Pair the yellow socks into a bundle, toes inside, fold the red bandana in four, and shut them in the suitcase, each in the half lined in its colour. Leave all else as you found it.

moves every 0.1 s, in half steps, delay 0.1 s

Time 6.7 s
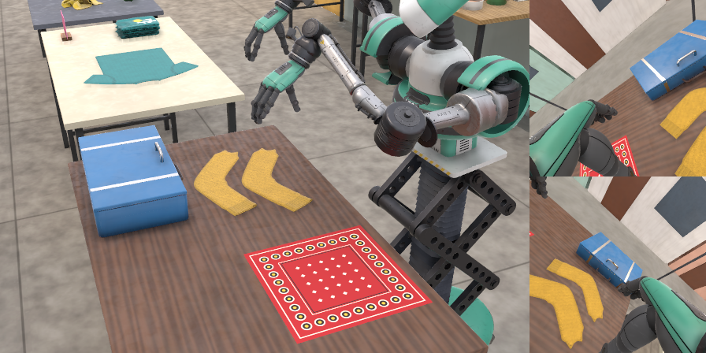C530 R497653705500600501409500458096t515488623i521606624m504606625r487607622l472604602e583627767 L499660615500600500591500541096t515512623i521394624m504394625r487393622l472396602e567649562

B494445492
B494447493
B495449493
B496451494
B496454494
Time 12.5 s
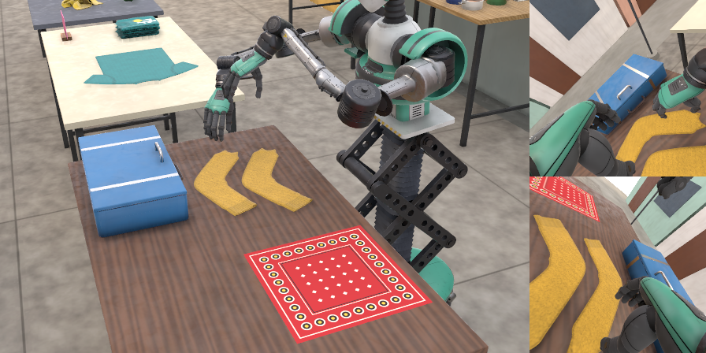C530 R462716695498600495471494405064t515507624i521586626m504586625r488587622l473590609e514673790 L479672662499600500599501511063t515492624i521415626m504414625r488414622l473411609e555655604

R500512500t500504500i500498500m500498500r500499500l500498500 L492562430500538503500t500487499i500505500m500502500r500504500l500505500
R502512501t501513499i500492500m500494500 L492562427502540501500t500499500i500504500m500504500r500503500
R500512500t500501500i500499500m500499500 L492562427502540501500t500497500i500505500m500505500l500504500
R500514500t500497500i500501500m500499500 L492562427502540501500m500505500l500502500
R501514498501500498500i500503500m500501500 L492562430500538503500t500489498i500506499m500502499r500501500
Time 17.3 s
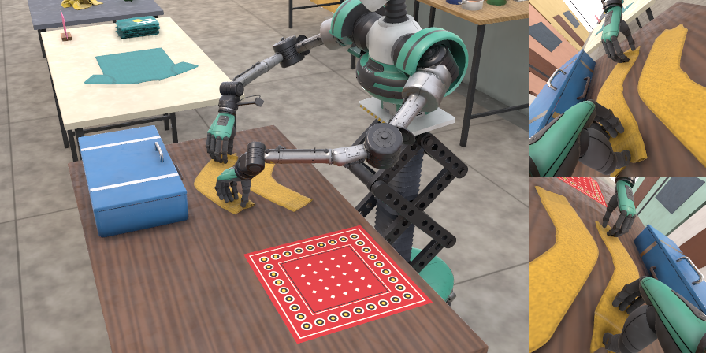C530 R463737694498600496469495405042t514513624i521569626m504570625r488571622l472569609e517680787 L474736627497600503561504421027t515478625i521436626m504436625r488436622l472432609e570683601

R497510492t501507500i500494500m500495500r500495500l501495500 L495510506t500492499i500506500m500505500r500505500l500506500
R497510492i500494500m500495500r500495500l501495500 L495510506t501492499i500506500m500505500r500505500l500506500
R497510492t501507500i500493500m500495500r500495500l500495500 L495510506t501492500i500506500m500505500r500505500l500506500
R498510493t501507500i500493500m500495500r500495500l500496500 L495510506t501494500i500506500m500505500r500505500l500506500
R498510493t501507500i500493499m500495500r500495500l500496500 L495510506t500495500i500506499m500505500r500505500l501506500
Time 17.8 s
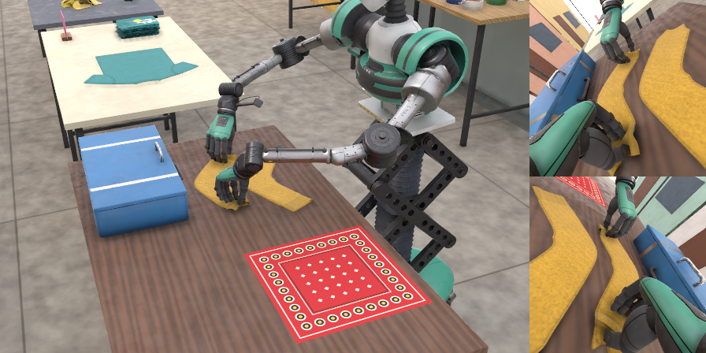C530 R462737692498600495469495405028t515517624i521559626m504562625r488563622l472561609e516681786 L473737628497600504561505421007t515467625i521446626m504444626r488444622l472442609e568683603

R497510492t500508500i500493499m500495500r500495500l500495500 L495510506t500493500i500507499m500506500r500506500l501506500
R497510492t500508500i500493499m500495500r500495500 L496510505m500506500r500506500l500506500
R497510492t500508500m500495500r500495500l500495500 L497512503t501497499i500503499m500504499r500505500
R497510492t501508500i500495499m500495500r500494500l500495500 Lt502482494i499509497m500505497
R497510492t501509500m500494500r500494500l500495500 Lt504469487i498514493m501508495
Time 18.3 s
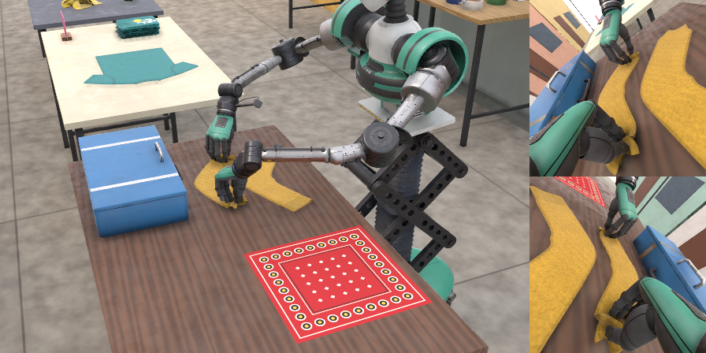C530 R462737691498600495469495405014t514524625i521550625m504555626r488556622l472555609e515681784 L472736629497600504561505421000t514466626i521451625m504450626r488452622l472450610e568683603

Rt501509500m500494500r500494500l500496500 Lt505461482i497518491m501510495
R498512496t501509500m500495500r500495500
R498512499t501505499i500501500m500499499
Rt502518495i499494498m500496498
Rt503529489i498487495m501492496
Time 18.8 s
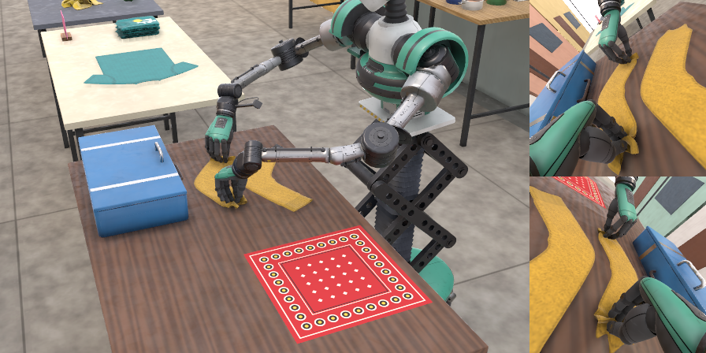C530 R461737689498600495469495405002t514531625i521548625m504548626r488548622l472549609e515681783 L472737629496600504561505421000t515463625i523450626m505451626r488453622l472451610e568683603

R498510499t504536484i498482492m501489495
hold
L500512500
Rt505535484
Ri498482491
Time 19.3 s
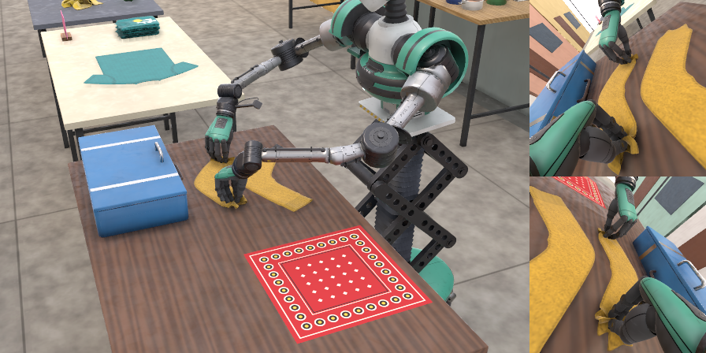C530 R461737689498600495469494405000t514534625i521547625m505548626r488547622l472549609e515681783 L472737629496600504561505421000t515463625i523450626m505451626r488453622l472451610e568683603

hold
R500506500 L500510500
R499496502i498482491 L500498500
R499478502 L500480500
R499448502m500489494 L498450499
R501422498 L501420498
R505408491500498500500 L511406494500496500500
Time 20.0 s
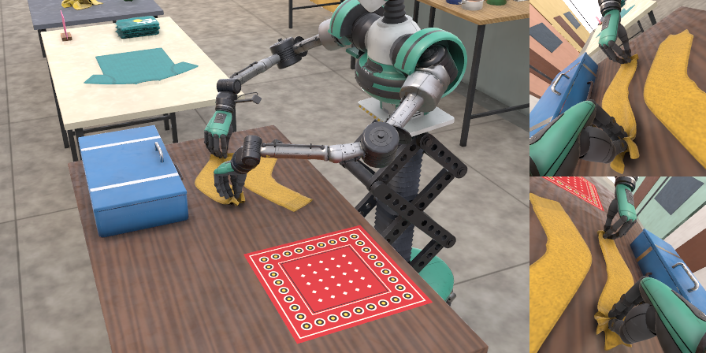C530 R461729690498600495469494405000t513535624i521547625m502548626r488547622l472549609e514679785 L471728629497600504561505421000t515462625i523450626m505451626r488453622l472451610e568680601

R507408482501494498500 L520406489500494500500
R509412471501488498500m503490494 L533414481500488500500
R516424466500484497500 L544424477501486498500
R529446472498486499500 L558450482501488498500e556484453
R543474487500490500500 L563474494501492498500
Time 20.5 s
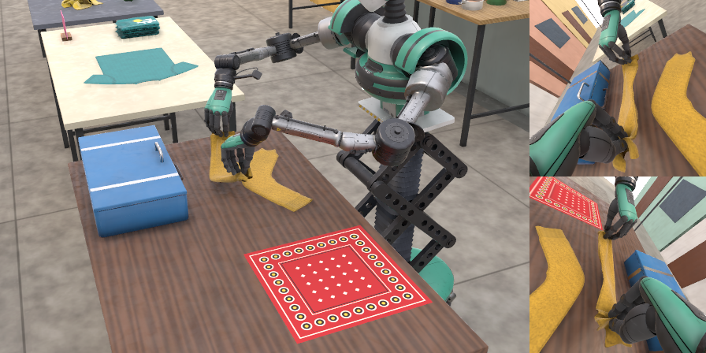C530 R464710684499600495478495403000t513535624i521547625m503548626r488547622l472549609e511674782 L479709625496600504568505427000t515462625i523450626m505451626r488453622l472451610e575676593

R556510503e510500525 L567510508
R560534513e521502537 L563532515
R559552517 L561552518
R557556517 L555556516500498500500
R552560516 L552558516
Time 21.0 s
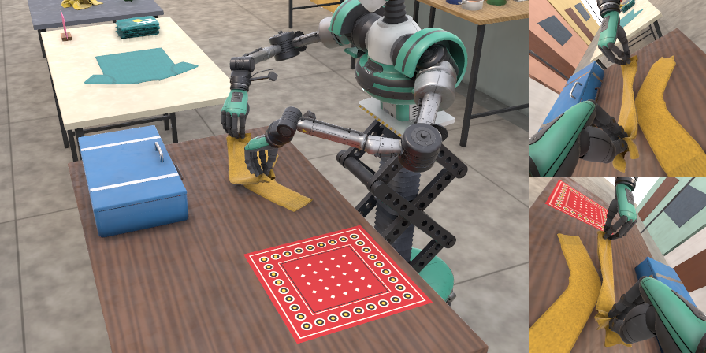C530 R477715685499600495481495402000t513535624i521547625m503548626r488547622l472549609e513675787 L494714628496600504569505428000t515462625i523450626m505451626r488453622l472451610e590676586

R551558515 L551556515501500498500
R548556515 L548554515
R545552515 L545550512
R539546513 L541546511
R533538510 L535538509
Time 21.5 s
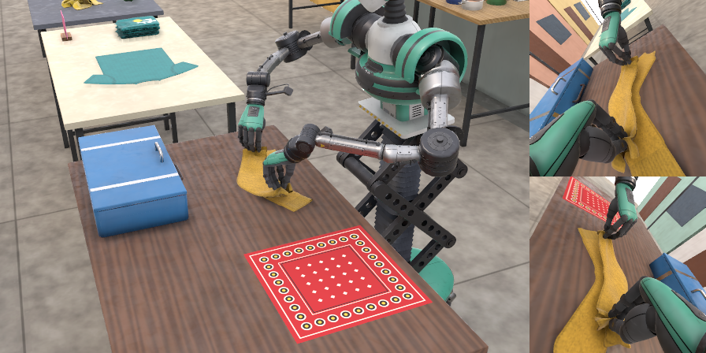C530 R490728689499600495481495402000t513535624i521547625m503548626r488547622l472549609e520677794 L507727631497600504570505429000t515462625i523450626m505451626r488453622l472451610e601678584

R526528507 L525528508
R517518504 L516518506
L507510504
hold
R500500500
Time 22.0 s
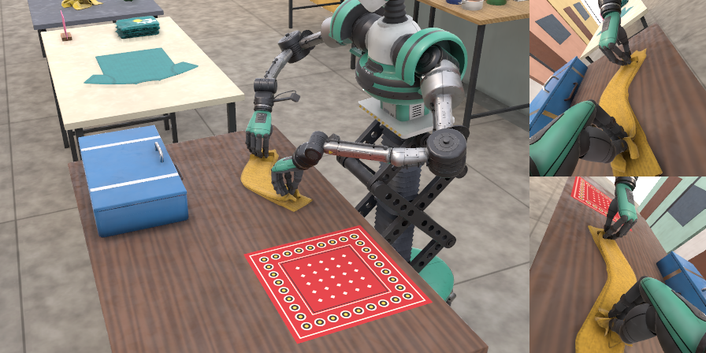C530 R494733690499600495481495402000t513535624i521547625m503548626r488547622l472549609e523679797 L511733633497600504570505428000t515462625i523450626m505451626r488453622l472451610e606679584

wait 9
R500500503 L501500498
R500500506t505525490i499491496m501497497r499506501l499506501 L503500497t503473488i497513494m499504497r499495501l499496501
R501500508t503500499i501514503m500517502r499517502l497519503 L504498495t501496497i499494500m499489500r499487501l498484501
R502500510t502480500i500528502m500533502r498531501l500532501 L505498494500500503500t500516499i499477500m499478500r499473501l499476501
R504500511t502473500i500528500m501526499r499531500 L508498494t500523500i500476500m500473501r500480500l501477499
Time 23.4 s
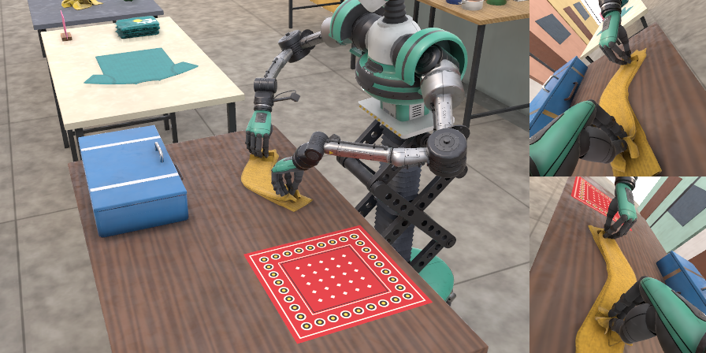C530 R494733691499600495481495402003t514538623i522554626m503557627r487558623l470561612e523678798 L512733632497600504570505428000t515460624i522446626m504446625r487445623l470442611e607678583

R504500514i499524498r501519498 L508500494t500524501i499480499m500483500r501488499
R504498514t500489500m501507498r502508498l502507498 L505498494t500511500m500492499r501493498l502493499
R502498513 L505498494t500503500i499498500
R502498513i500501500l501503499 L505498494t500499500
R502500513 L508498494
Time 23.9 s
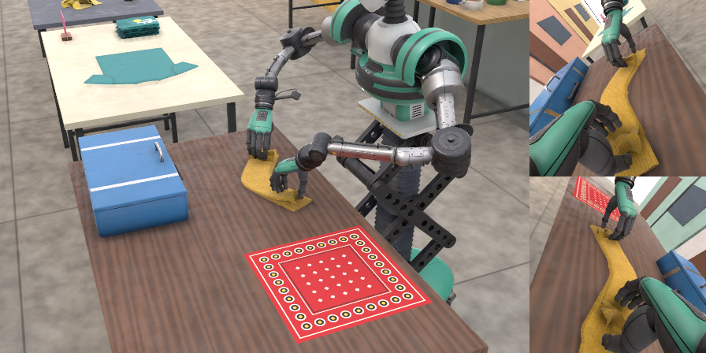C530 R495733694499600495481495402056t515511624i521583625m504582625r488583622l472584609e525676801 L513732630496600504570506428045t515483624i521424625m504424625r487424621l472422610e609677583

R502500513 L508498494
R504500511 L507498492502500501500
R502500513 L505500494
R502502513 L505502494
R502508510 L505508497
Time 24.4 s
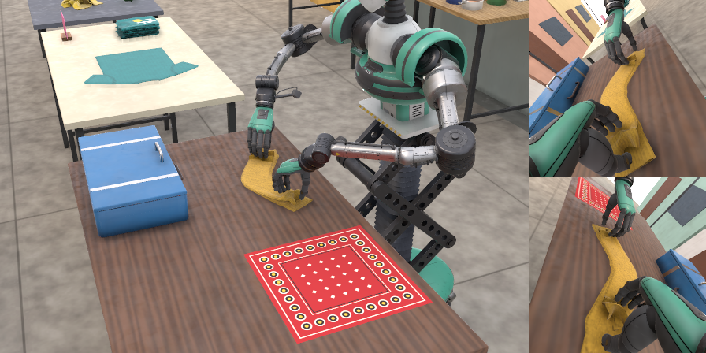C530 R496733697499600495481495402056t515511624i521582625m504582625r488583622l473585609e526674802 L515732629495600505570507429044t515482624i521424626m504424625r487424621l472422610e611676582

R502516507 L504514495
R502522504 L503522497
R500524503 L501524498
R500520500 L500520500
R500516500t500501500 L500514500
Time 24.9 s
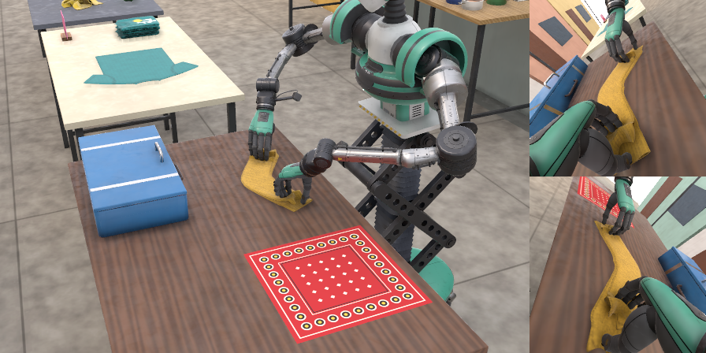C530 R496737699499600495481495402057t515510624i521582625m504582625r488583622l473585609e527675803 L516736628495600505570507429044t515483624i521424626m504424625r487424621l472422610e611677582

hold
R499516502498500499500i500501500m500501500
hold
hold
Rt500502500
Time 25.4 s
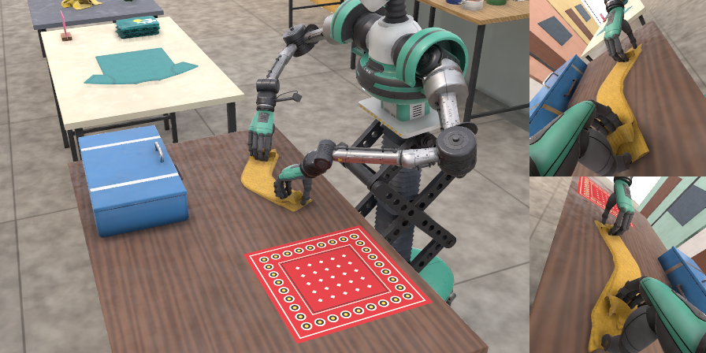C530 R496737699499600495480495402057t515511624i521582625m504582625r488583622l473585609e527675803 L516736628495600504570506429044t515482624i521424626m504423625r487424621l472422610e611677583

Rr500499500 Li500502499l500498500
R498514499t500506500i500495500m500495500r500495500l500495500 L499512502t500495500i500506499m500504500r500504500l500503500
R500512497 L496510505i500506500l500503499
R500510494i500495500r500495500 L493510505m500504500r500504500
R498510493i500495500m500495500r500495500l500496500 L493510505i500504500m500504500r500504500l500504500
R498510493t500505500i500495500m500495500r500495500l500495500 L495510503t501496500i500505500m500504500r500504500l500506500
R498510493t500505500i500495500m500495500r500495500 L495510506502500501500i500505500m500504500r500504500
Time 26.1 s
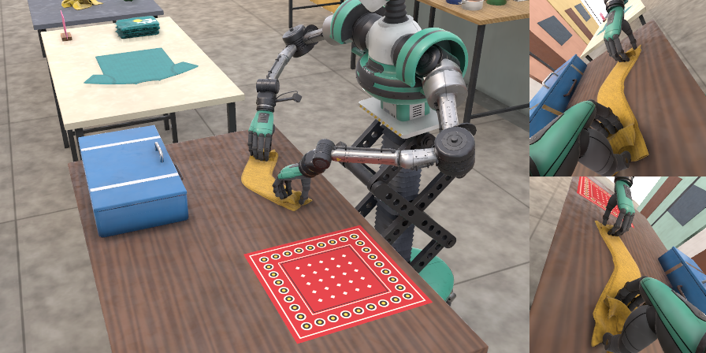C530 R496737698499600495480495402049t515513624i521577625m504576625r488576622l473578609e526676802 L515736629495600504570506429035t514480624i521431625m504429625r487429621l472426609e610678583

R498510493t501505500i500495500m500495500r500495500l500495500 L495510506t501496500i500505500m500504500r500504500l500505500
R498510493t501505500i500495500m500495500r500495500l500495500 L495510506t501496500i500505500m500504500r500504500l500505500
R497510495t501505500i500495500m500495500r500495500l500495500 L495510506t501495500i500505500m500504500r500504500l500505500
R497510495t501506500i500495500m500495500r500495500l500495500 L495508506i500505500m500504500r500504500l500505500
R497510495i500495500m500495500r500495500l500495500 L495508506t501495501i500506500m500504501r500504500l500505500
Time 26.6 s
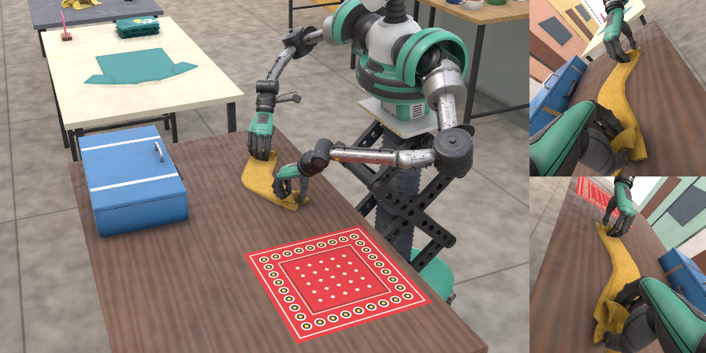C530 R496737696499600494481494402040t514515624i521571625m504570625r488569622l473571609e526676801 L514736630495600504570507429026t514478624i521438626m504435625r487435621l472434609e609679583

R498510493t500505500i500495500m500495500r500495500l500495500 L495508506t501495501i500506500m500504501r500504500l500505500
Rt500505500i500495500m500495500r500495500l500495500 L495508506t500494500i500506500m500504500r500504500l500505500
R498510496t500505500i500495500m500495500r500494500l500495500 L495510506t500492500i500507500m500505500r500504500l500505500
R498510496t501505500i500495500m500495500r500494500l500495500 L495510506t501492499i500507499m500505500r500504500l500505500
R497510495t501506500i500495500m500495500r500494500l500495500 L495510506t501493499i500507498m500505500r500504500l500505500
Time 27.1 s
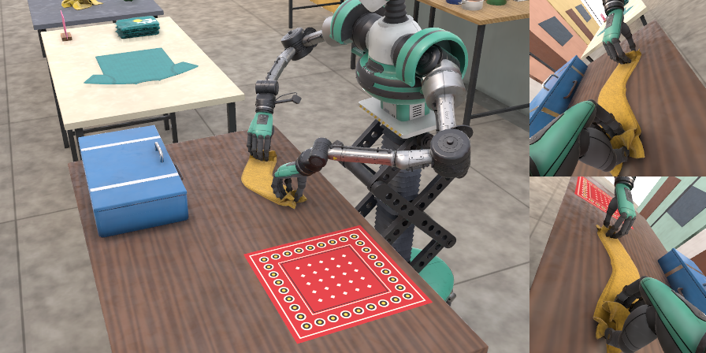C530 R495737695499600494481494402028t514520624i521564625m504563625r488561622l472564609e525677800 L513736631495600504570507429013t514472625i521446626m504441625r487441621l472442609e608679584

R497510495i500495500m500495500r500494500l500495500 L496512505t501492499m500505500r500504500l500505500
R498510496t500506500i500495500m500495500r500494500l500495500 Lt501497500i500501500m500505500r500504500l501505500
R498510496t500506500i500495500m500495500r500494500l500494500 Lm500505500r500505500l501505500
R498510496t500506500i500495500m500495500r500494499l500494500 Lm500506500r500505500
R497512495t500506500i500494500m500495500r500495499l500494500 Lt501492498i500502499m500501499r500506500
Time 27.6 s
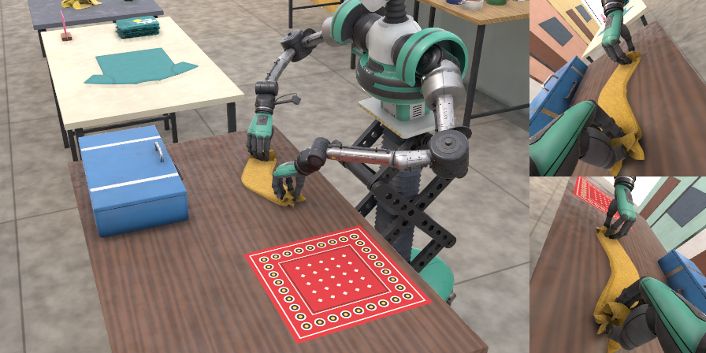C530 R495737693499600493481493402014t515527624i521557626m504556625r488552622l472556609e525678799 L512736632494600504570507429006t514470625i521451625m504448626r487447621l472449609e607680584

R498512496t500506500i500495500m500495500l501495500 Lt502479494i499508496m501504497
R497512497t500506500i501494499m500495500 Lt504468488i498514494m501507496
Rt500507500i501495499m500495500 Lt505462483i498518491m501509495
R499512502t499504499i500498499m500497500
Rt501517495i499492497m500496498
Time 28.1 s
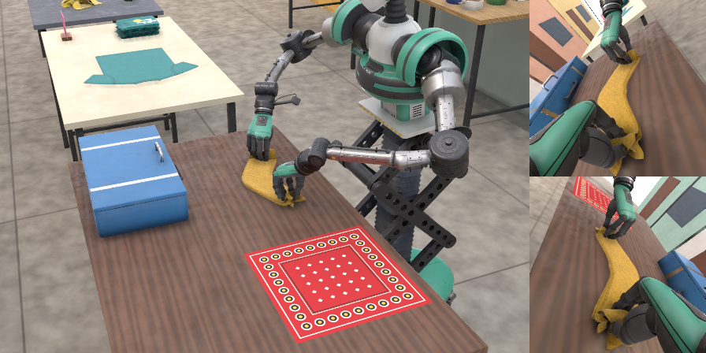C530 R495737691499600494481493402003t516531625i521549625m504550626r488547621l473549610e524679798 L512736632494600504570507429002t515468625i523452625m504450625r487453622l473451609e607680584

Rt502530489i498486494m501492496
Rt504538483i498482491m501490495
Ri498482491
hold
R499512502
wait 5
R498494499501496498500
R498484496503492500500
